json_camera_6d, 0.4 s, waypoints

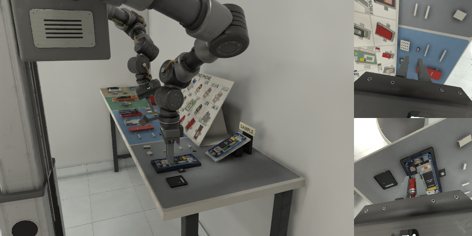R -25 136 893, 1 96 29, -21 -28 94, 15. L -94 -44 1179, 32 85 41, -90 41 -14, 22. Base. Camera 430, 0 -96 -29
{"right": {"position": [-0.025, 0.136, 0.893], "rotation": [-0.978, 0.066, -0.196, -0.207, -0.285, 0.936], "gripper": 0.015}, "left": {"position": [-0.094, -0.044, 1.179], "rotation": [0.291, 0.325, -0.900, -0.902, 0.407, -0.144], "gripper": 0.022}, "base": [0.000, 0.000, 0.000]}

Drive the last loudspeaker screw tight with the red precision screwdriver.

{"right": {"position": [-0.024, 0.137, 0.894], "rotation": [-0.960, 0.088, -0.266, -0.280, -0.278, 0.919], "gripper": 0.000}, "left": {"position": [-0.094, -0.044, 1.179], "rotation": [0.291, 0.325, -0.900, -0.902, 0.407, -0.144], "gripper": 0.022}, "base": [0.000, 0.000, 0.000]}
